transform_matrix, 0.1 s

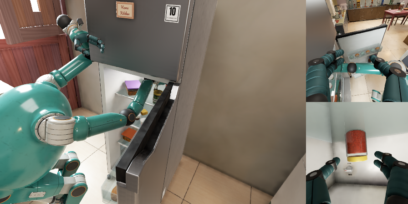R 861 24 911, 88 29 -37, -30 95 3, 83, tips 0 -51 145, 12 50 147, -12 49 147. L 322 -70 1190, 32 -85 -41, -95 -30 -11, 63, tips 0 41 146, 12 -39 147, -12 -39 147. Camera 104 -850 1367, 52 71 -48, 83 -56 8
right matrix: -0.356 -0.302 0.884 0.861 -0.086 0.953 0.291 0.024 -0.930 0.028 -0.366 0.911; gripper: 0.083; thumb: 0.000 -0.051 0.145; index: 0.012 0.050 0.147; middle: -0.012 0.049 0.147
left matrix: 0.029 -0.947 0.320 0.322 -0.423 -0.302 -0.855 -0.070 0.906 -0.111 -0.409 1.190; gripper: 0.063; thumb: 0.000 0.041 0.146; index: 0.012 -0.039 0.147; middle: -0.012 -0.039 0.147

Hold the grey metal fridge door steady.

right matrix: -0.363 -0.308 0.879 0.877 -0.095 0.951 0.294 0.027 -0.927 0.023 -0.374 0.908; gripper: 0.084; middle: -0.012 0.050 0.147
left gripper: 0.064; index: 0.012 -0.040 0.147; middle: -0.012 -0.040 0.147
